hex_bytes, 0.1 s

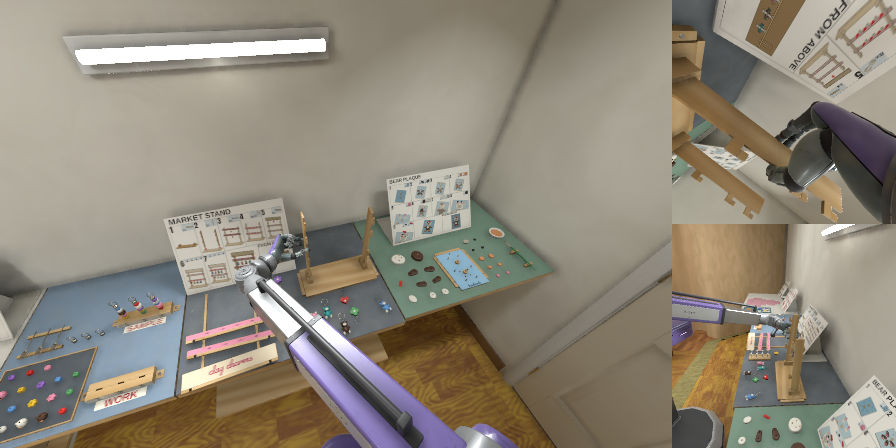R -114 686 643, 94 2 34, -34 9 94, 30, tips 15 18 122, 24 64 123, 7 64 123, -8 28 65, -17 31 56. Base. Camera 877, 0 67 74, 100 0 0

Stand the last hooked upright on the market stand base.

8237EC801801802825D40800800800800800800800800800800800800800800800800800800
